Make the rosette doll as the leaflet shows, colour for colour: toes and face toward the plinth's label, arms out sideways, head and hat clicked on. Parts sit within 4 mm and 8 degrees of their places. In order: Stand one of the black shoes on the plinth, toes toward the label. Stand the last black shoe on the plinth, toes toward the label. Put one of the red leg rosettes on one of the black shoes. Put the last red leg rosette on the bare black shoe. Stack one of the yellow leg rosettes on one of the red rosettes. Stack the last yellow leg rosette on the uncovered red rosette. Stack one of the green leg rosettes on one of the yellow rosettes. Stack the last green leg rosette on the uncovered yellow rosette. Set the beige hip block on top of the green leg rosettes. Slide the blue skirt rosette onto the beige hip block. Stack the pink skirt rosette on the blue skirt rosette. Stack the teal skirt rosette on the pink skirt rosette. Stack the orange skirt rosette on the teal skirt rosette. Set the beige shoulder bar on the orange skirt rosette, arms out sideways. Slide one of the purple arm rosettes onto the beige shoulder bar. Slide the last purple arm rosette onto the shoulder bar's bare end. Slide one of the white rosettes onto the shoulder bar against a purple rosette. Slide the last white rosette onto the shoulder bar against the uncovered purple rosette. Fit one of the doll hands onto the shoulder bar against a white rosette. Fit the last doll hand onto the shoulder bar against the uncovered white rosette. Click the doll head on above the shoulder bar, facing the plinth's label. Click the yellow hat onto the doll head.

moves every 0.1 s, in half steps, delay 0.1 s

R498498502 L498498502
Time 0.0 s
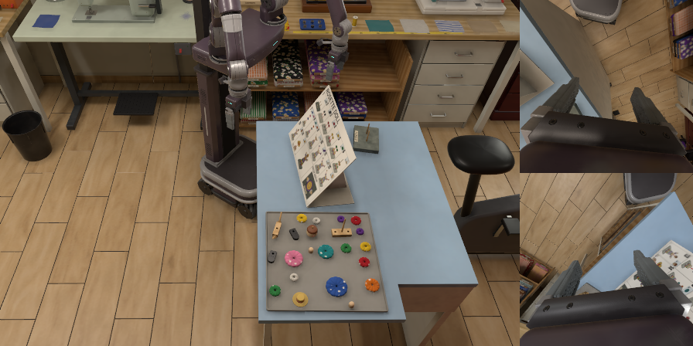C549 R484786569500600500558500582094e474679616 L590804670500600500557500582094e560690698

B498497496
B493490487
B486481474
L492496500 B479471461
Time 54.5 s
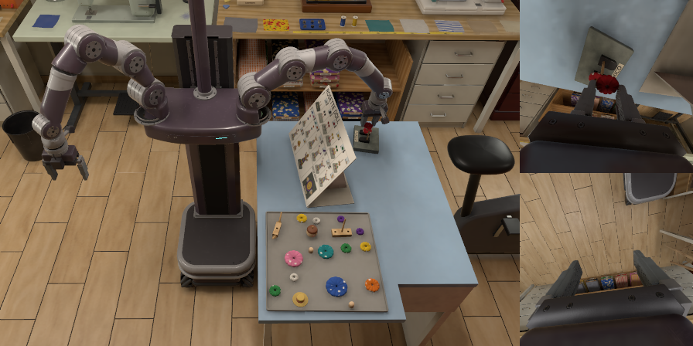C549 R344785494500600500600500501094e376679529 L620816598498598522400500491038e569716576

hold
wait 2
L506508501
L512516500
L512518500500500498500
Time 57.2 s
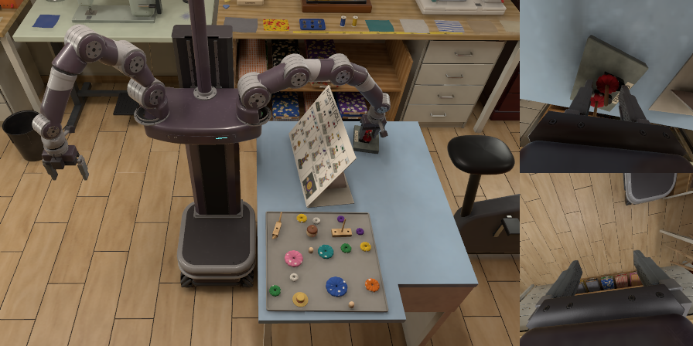C549 R344785494500600500600500501094e376679529 L622832598498598521400500491048e573729576

L496434470498510500500
L493446438498522502503
L491468406499532504500
L491490387499538506500
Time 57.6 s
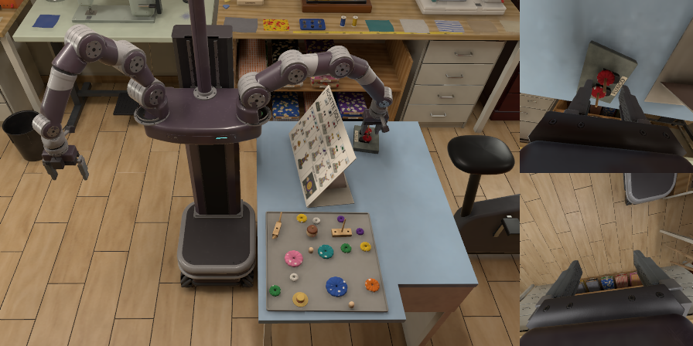C549 R344785494500600500600500501094e376679529 L622822590500598521400500502051e571719569

L490498384499538504500
L491500387499538504500
L487498386497538505503
L488494384497538507500
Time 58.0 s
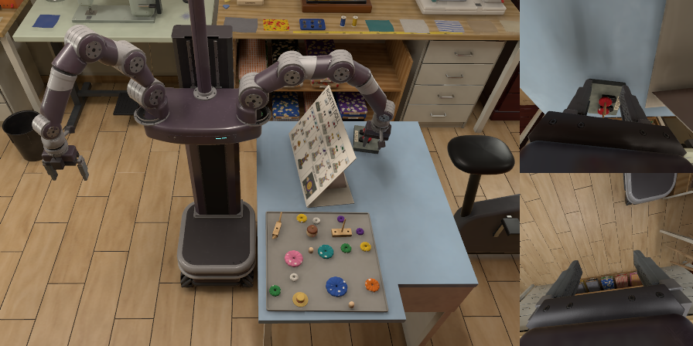C549 R344785494500600500600500501094e376679529 L620822566502598521404496529054e570716555

L489490388499538506500
L489486388499538506500
L487484388499538506503
L486482391497538507500
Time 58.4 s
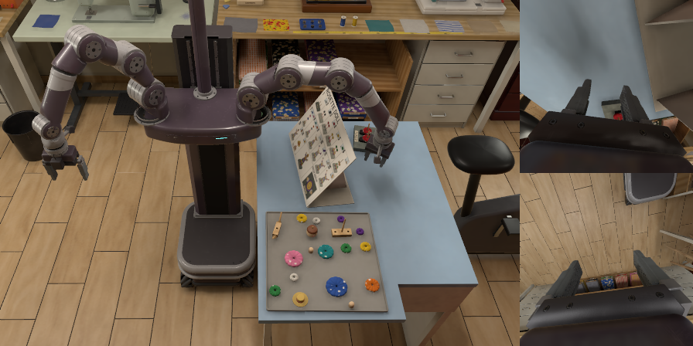C549 R344785494500600500600500501094e376679529 L618820542504598520416492554057e567715542

L486482391497538507500
L485486389497538505500
L483494389496536503503
L481504389496538501500
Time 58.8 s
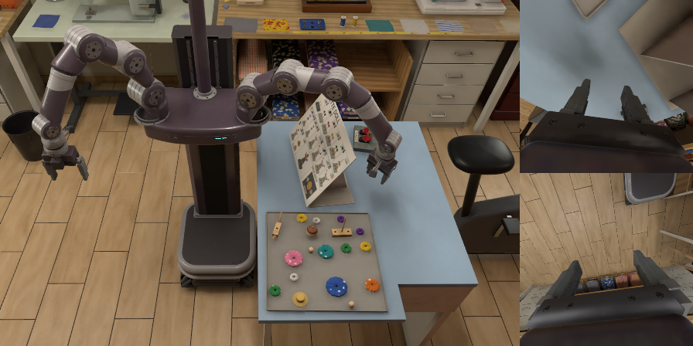C549 R344785494500600500600500501094e376679529 L615817519505598518434490574060e564716530

L478512392496538499500
L474522395493536497500
L474528395493536495503
L473536397493536493500
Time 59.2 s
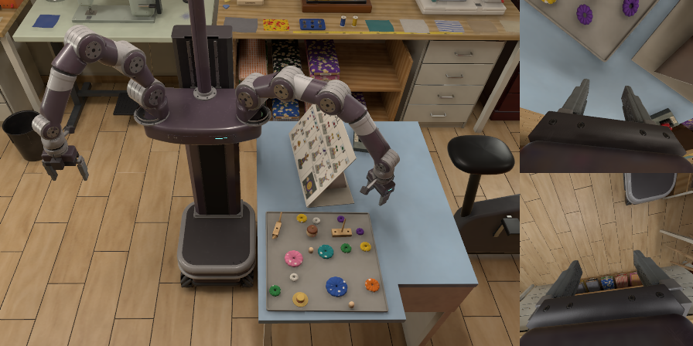C549 R344785494500600500600500501094e376679529 L610821494511599512459493591063e559722518

L471540400492536491500
L472542404494534491500
L472540406494532491500
L477534419494526493500
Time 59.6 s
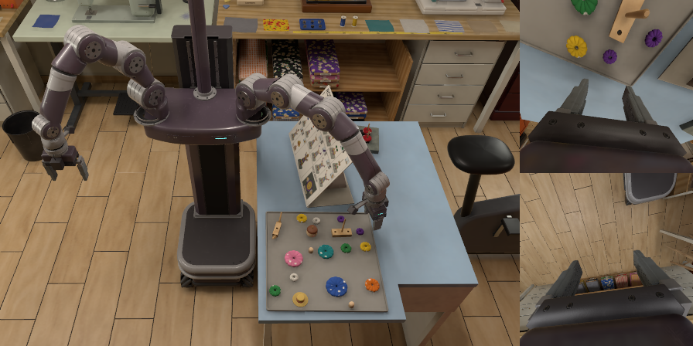C549 R344785494500600500600500501094e376679529 L604830473518598506482498598063e554731508

L482528434495518495500
L491518457
L495510475498504498500
L498502488
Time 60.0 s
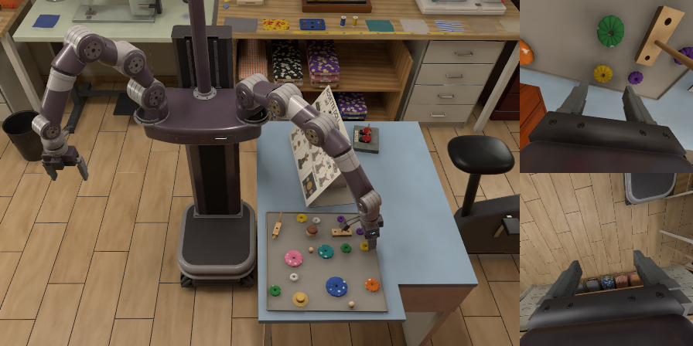C549 R344785494500600500600500501094e376679529 L602834463521598503490499600063e552738504

hold
hold
L500498502
L500500502500500500493
